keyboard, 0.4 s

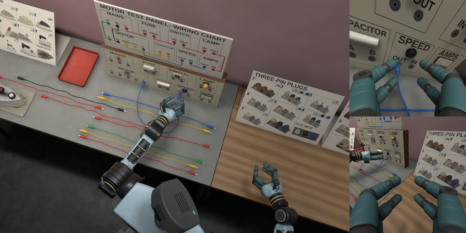R 400 1473 382, -28 30 91, 96 1 29, 22, tips 18 -19 131, 19 19 131, -19 20 131, -19 -19 131. L 50 1590 751, 50 26 83, 84 -36 -39, 38, tips 19 28 131, 19 -26 131, -19 -26 131, -19 26 131. Base. Camera 1682, 2 92 39, 100 -2 0

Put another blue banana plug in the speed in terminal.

R> a19 w28 L> d52 r20 s43 i2 e23 j5 x2
